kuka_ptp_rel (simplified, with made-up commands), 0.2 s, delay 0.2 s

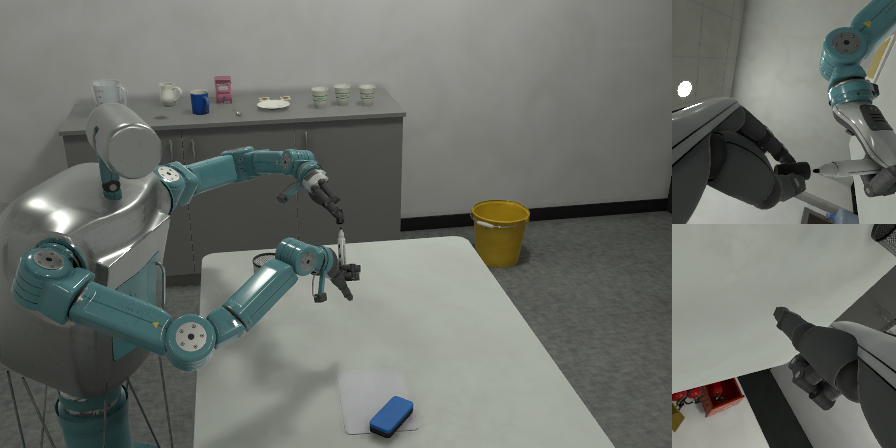R joints 80 -2 -55 76 -128 50 67, 666 168 928, 88 45 -15, -46 70 -55, 0, tips 66 95 79, 23 46 57, 5 45 54. L joints 77 77 -47 120 -74 23 137, 575 221 1038, 71 -34 -61, -18 76 -63, 2, tips 15 -36 124, 16 -61 126, 7 -45 63. Torso joints 156. Camera 1001 -1319 1724, -25 88 -40, 96 27 -1

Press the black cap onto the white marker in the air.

L: PTP_REL {A1 -0.24, A2 -0.63, A3 -1.38, A4 0.49, A5 -3.04, A6 -1.69, A7 2.02}
L: GRIP(0.0)
L: SET_thumb({thumb_x 1.3, thumb_y -0.4, thumb_z 0.2})
